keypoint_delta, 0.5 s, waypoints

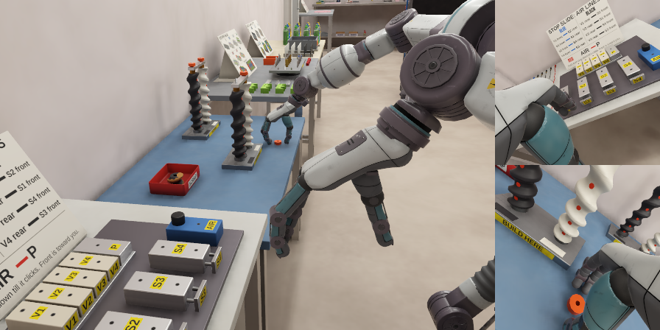R 109 641 1726, 1 100 0, -99 1 12, 52, tips 21 21 153, 33 94 154, 9 94 155. L 108 335 505, 0 100 0, 100 0 0, 119, tips 22 14 152, 30 -130 154, 6 -130 154. Base. Camera 664, -1 40 92, 100 4 0

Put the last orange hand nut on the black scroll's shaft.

R500501501484500501514499498t500508500i500493500m500491499 L500500500 B500500500
